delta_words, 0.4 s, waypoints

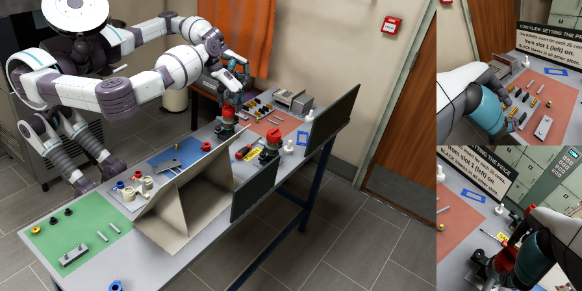R 97 755 1276, 0 100 0, 84 0 -55, 32, tips 17 21 153, 25 93 155, 9 54 82. L 156 782 1555, 12 86 -49, -97 0 -23, 13, tips 22 -35 153, 23 -82 155, 9 -55 93. Base. Camera 915, 4 60 80, 100 -6 0

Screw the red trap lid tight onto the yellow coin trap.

R left 1 up 17 tipaway 0 open 12t504491500i498510500m500500507 L right 0 close 1t500501500i500500500m500500500 B500500500
